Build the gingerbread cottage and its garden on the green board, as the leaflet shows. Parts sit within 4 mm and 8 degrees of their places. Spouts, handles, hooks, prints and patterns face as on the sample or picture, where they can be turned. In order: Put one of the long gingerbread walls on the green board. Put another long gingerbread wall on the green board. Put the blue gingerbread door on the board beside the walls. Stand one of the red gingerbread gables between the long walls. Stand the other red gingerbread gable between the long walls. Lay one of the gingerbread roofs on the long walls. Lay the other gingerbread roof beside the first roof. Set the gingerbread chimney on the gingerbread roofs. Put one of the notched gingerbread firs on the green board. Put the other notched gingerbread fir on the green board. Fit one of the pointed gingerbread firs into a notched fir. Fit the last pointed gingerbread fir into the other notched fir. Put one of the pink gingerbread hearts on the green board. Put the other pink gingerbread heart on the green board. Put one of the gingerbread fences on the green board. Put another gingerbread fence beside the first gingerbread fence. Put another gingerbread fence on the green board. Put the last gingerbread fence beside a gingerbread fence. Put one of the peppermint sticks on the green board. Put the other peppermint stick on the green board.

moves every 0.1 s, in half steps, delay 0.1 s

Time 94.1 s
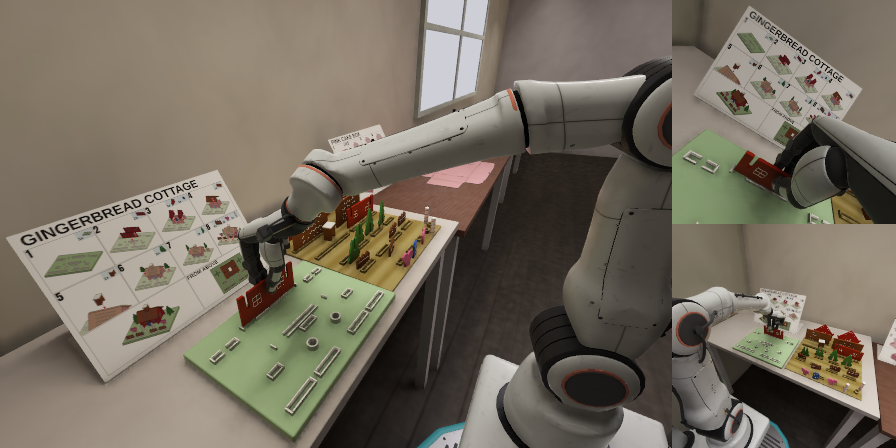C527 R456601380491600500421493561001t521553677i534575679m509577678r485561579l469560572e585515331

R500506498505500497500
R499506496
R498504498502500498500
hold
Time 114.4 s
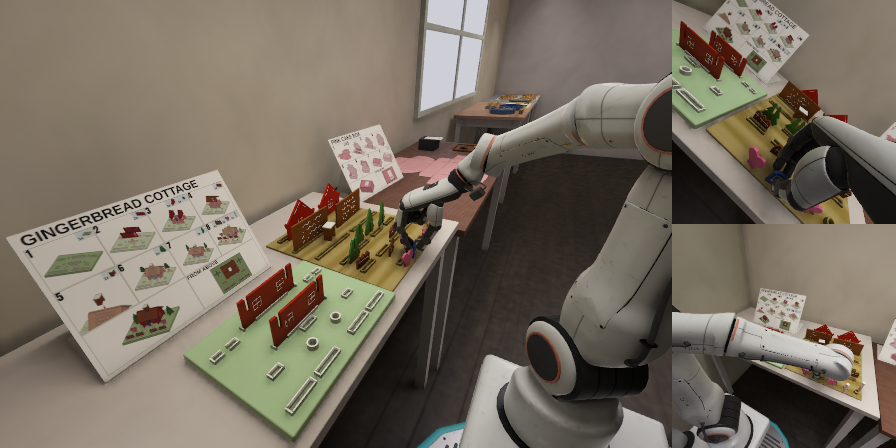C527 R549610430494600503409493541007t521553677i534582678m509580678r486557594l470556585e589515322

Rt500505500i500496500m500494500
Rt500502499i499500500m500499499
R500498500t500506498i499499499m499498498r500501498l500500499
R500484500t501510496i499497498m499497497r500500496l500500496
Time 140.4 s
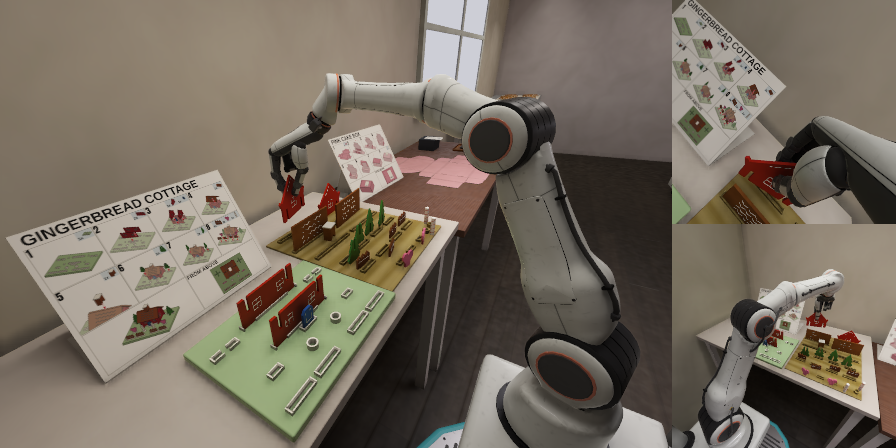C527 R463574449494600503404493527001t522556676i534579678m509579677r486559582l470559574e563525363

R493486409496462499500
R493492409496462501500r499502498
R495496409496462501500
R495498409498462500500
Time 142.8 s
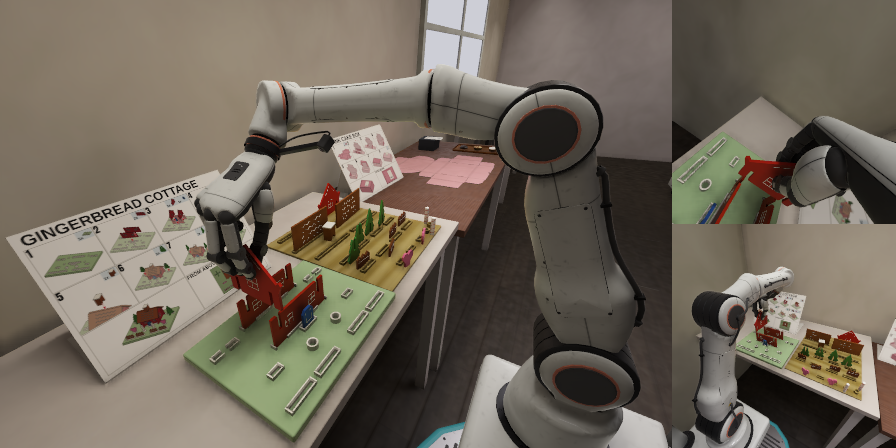C527 R457576361496600494445493417001t522556677i533578678m509578678r486561579l469559572e562520345

hold
hold
hold
hold
R504498501
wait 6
R506508501498498502500
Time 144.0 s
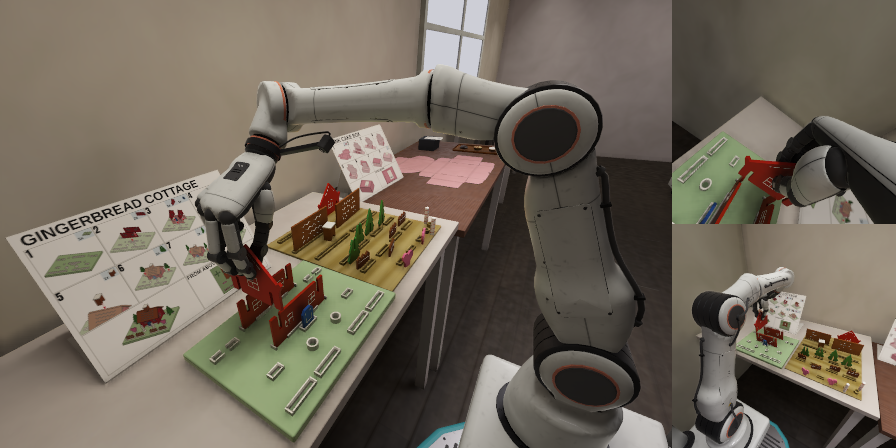C527 R457576361496600494445493417001t522556677i533578678m509578678r486561579l469559572e562520345

R508520502
R507524504498498502500
R504520501
R504518501t501512496i498493497
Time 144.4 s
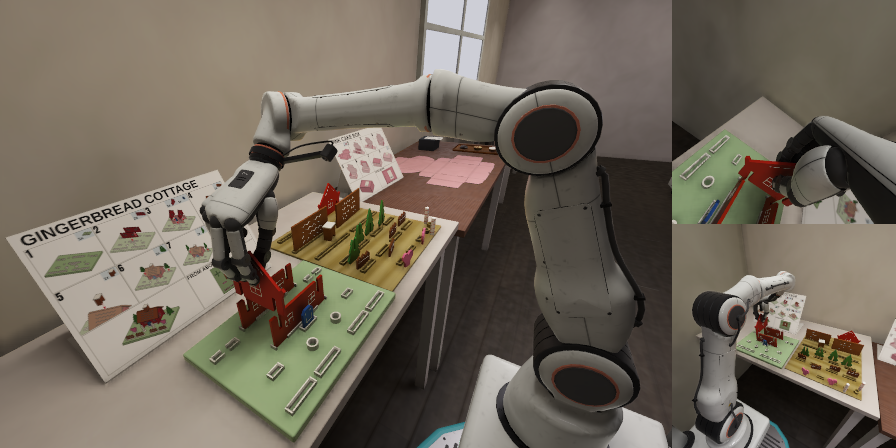C527 R458581362495600492446491416001t522556677i533578678m509578678r486561579l469559572e563520345

R502514498
R502508498
R502504500
hold
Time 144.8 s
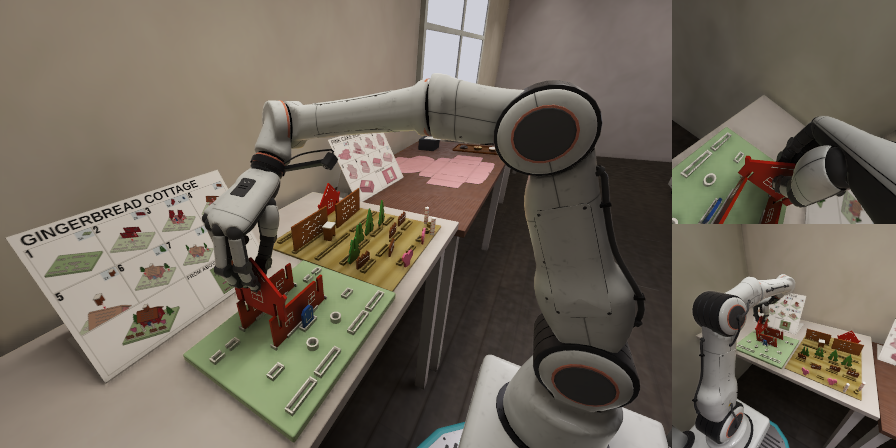C527 R457584362496600492447491416001t521556677i533578678m509578678r486561579l469559572e563520345

hold
R502498498
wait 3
R504512501
R504526499
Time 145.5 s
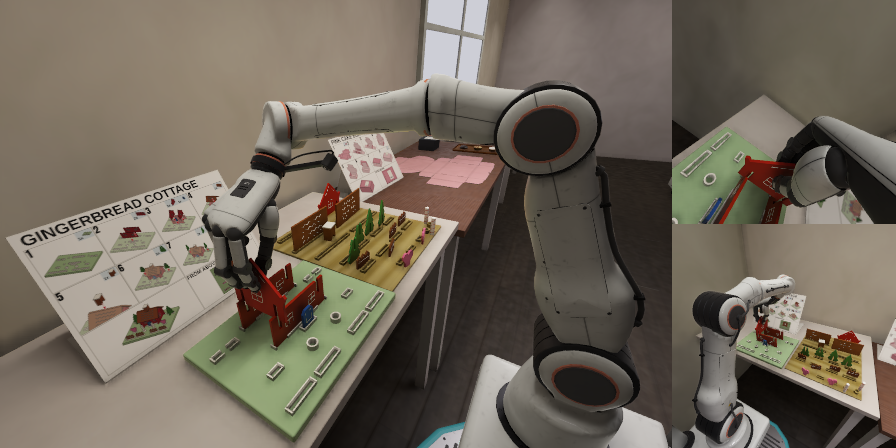C527 R458585362495600492447491416001t521556677i533578678m509578678r486561579l469559572e563520345

R504536499
R502538498
R502538500
R502534500
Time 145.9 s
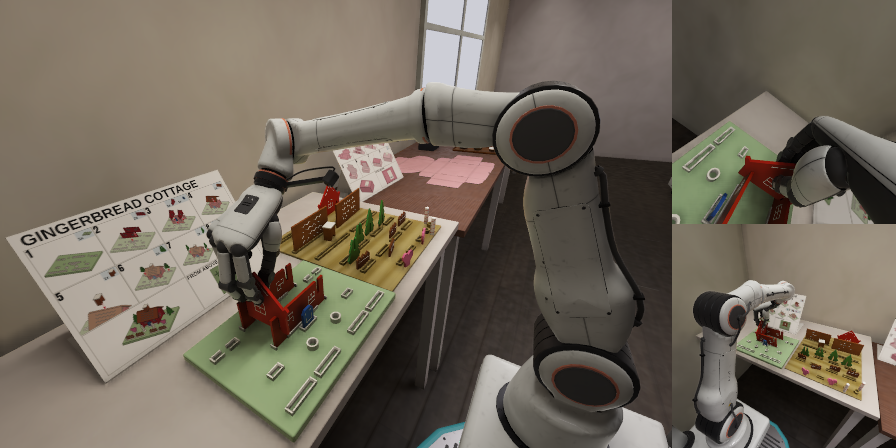C527 R458593361496600492446491416001t521556677i533578678m509578678r486561579l469559572e562520345

R504526501
R502518500
R502510500
R504504499
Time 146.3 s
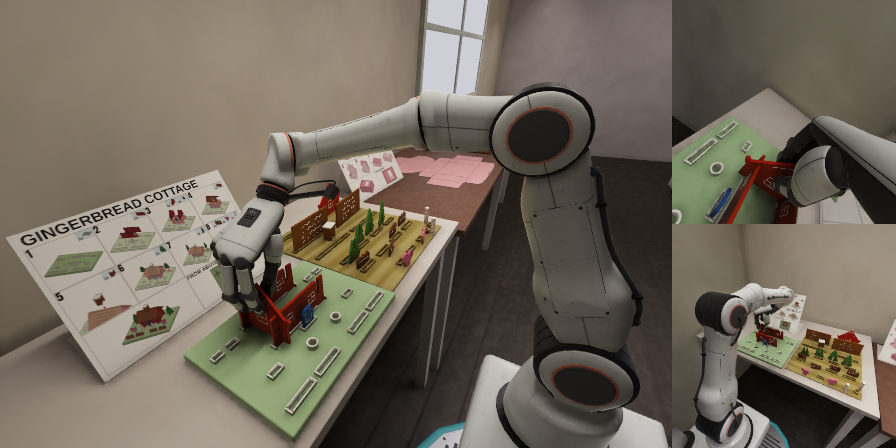C527 R457599362496600492447491416001t521556677i533578678m509578678r486561579l469559572e561520346

R504500499
R502500500
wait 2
Rt500509497i500495498m500496498
R502498500t500503499i500498499m500498499
Rt500499500i500501500m500501500
Rt500499500i499501500m500501500
Rt500498500i499502500m500502500
Rt500498500i500502500m500503500
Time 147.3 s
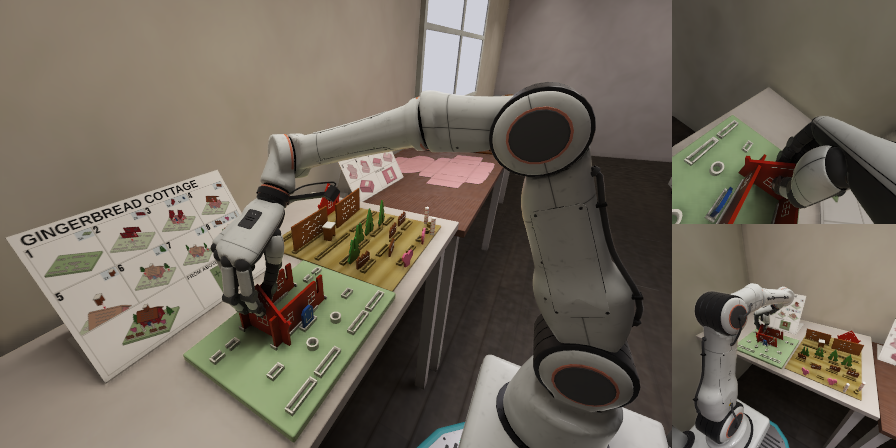C527 R458599362495600492447491416005t521553677i533580678m509580678r486561579l469559572e562520346

Rt500494500i500506500m500506500r500499502l500499502
Rt500494500i501505500
Rr500497508l501497507
R502494500r500498506l501499504
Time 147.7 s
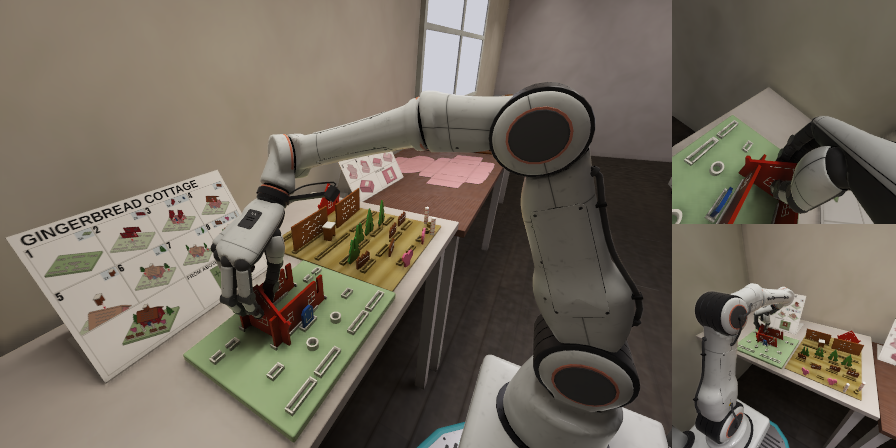C527 R458599362495600492447491416017t521547677i533586678m509586678r486559583l469558576e562520346

R502478500l501498507
R502458500r500500503l501499506
R502434498r500500503
R502416500500502500500r500500503
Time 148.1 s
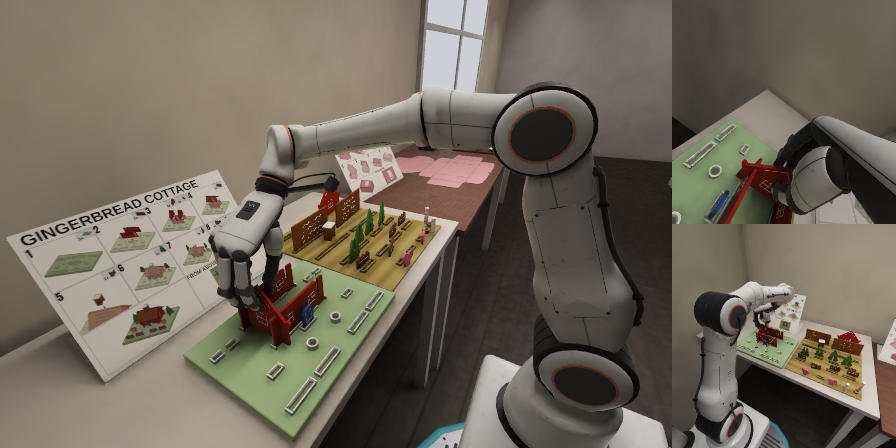C527 R458591362495600492446491416017t521547677i533586678m509586678r486558590l470556583e562520345

R505406513502504500500r500500503
R508410528502508500500t500498500i500502500m500502500r500500503
R514430558504518501500l500500501
R521458584508528502500m500502500r500499502
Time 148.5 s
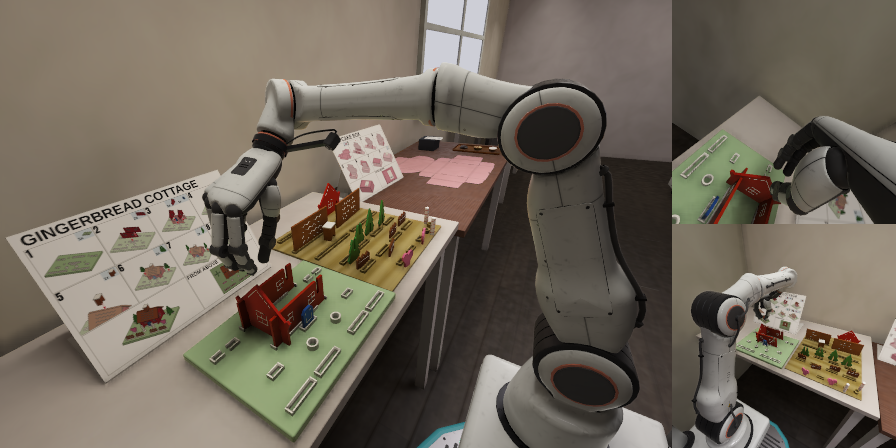C527 R459572368494600495440493420020t521546677i533587678m509587678r486558593l470556584e564519345

R526482600510532502500
R527498604510532500500
R526508606510532500500
R524508605512532503500
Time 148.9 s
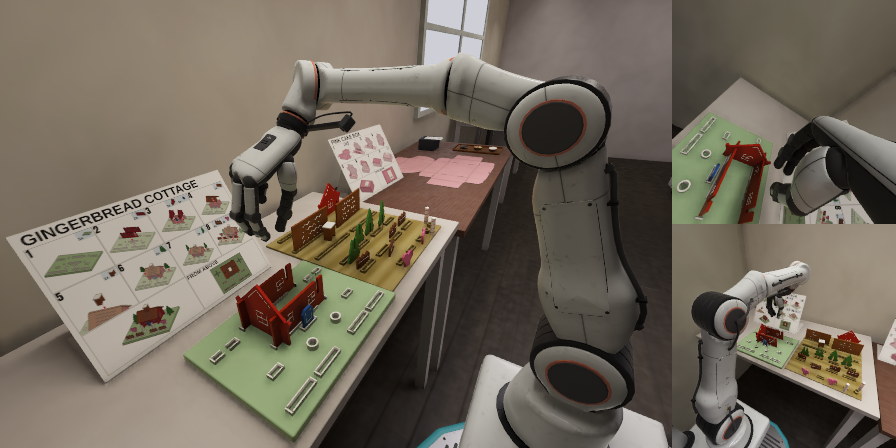C527 R464570391493600503423496436022t521545677i533588678m509588678r486557594l469556585e568519348

R524508605512532503500
R525508604512532501500
R524508605512534501500
R525508604514534503500
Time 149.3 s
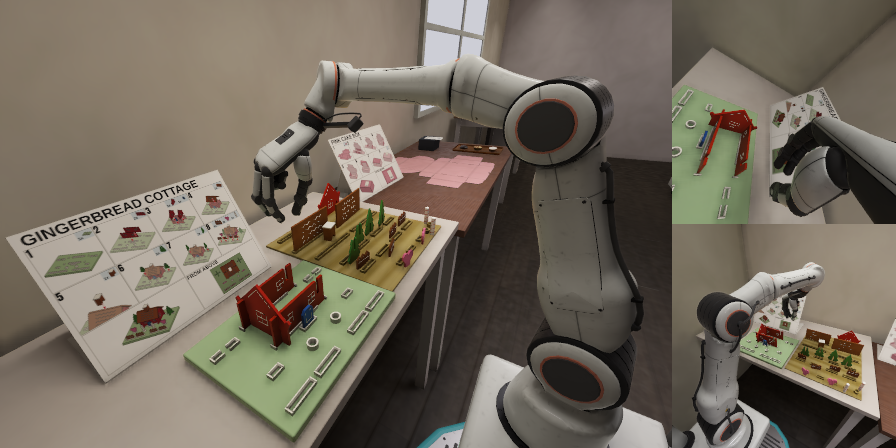C527 R468572414494599511410499457022t521545677i533588678m509588678r486557594l469556585e570519351

R524508605514532503500
R522508605514532501500
R522508605512532501500
R522508605512534503500
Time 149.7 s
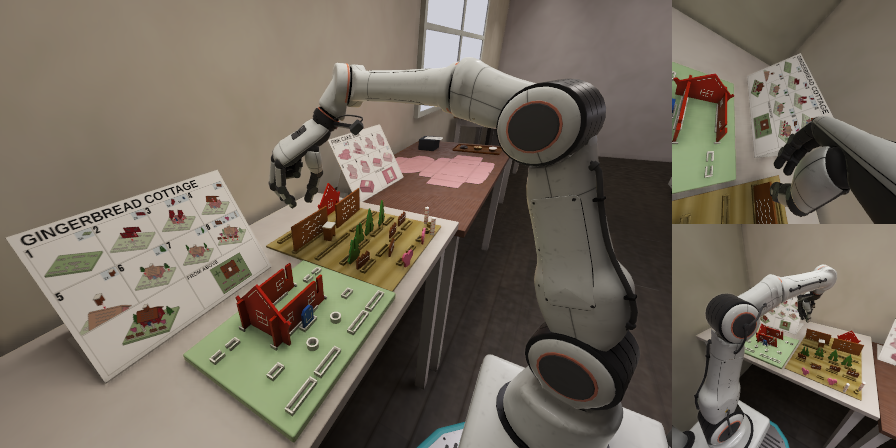C527 R473574437497598520402501480022t521545677i533588678m509588678r486557594l469556585e569521355

R524506605514534503500
R524508605514532501500
R522506605514532501500
R522508605514532501500
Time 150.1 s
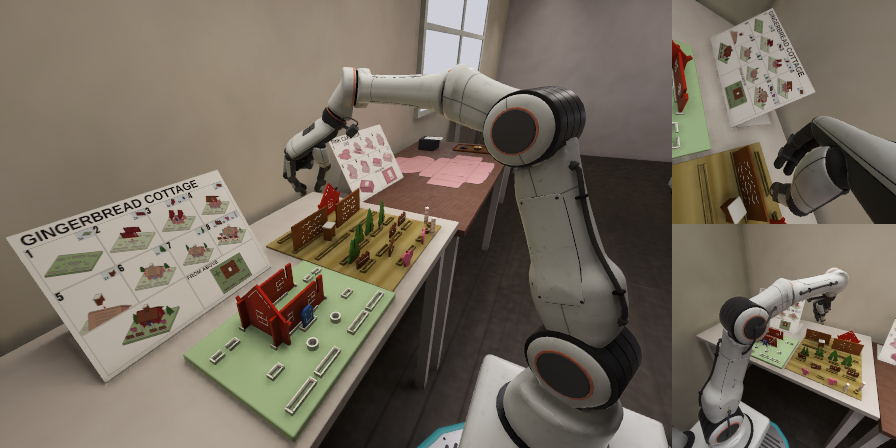C527 R478575461502596527400501505022t521545677i533588678m509588678r486557594l469556585e567523362

R521508603514532503500
R522510607514534503500
R520512605514534501500
R521512603514532501500
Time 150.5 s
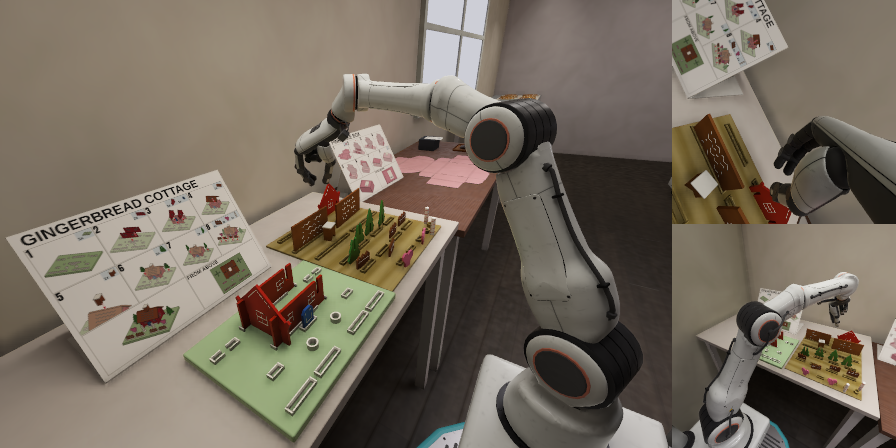C527 R483577484509594533404498529022t521545677i533588678m509588678r486557594l469556585e564529371

R520512596514528501500
R518514588512526501500
R511516564510520502500
R507514542508514502500
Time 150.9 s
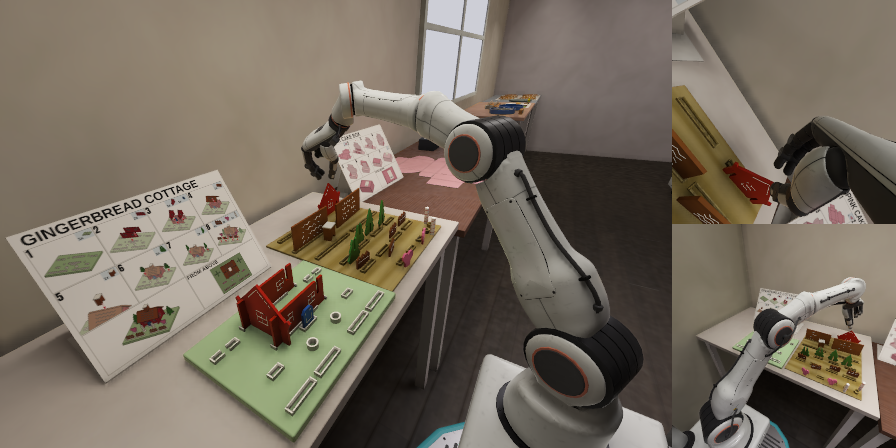C527 R487580503514592536412495547022t521545677i533588678m509588678r486557594l469556585e560536379

R504508521
R503506507504502499500
hold
R500502498
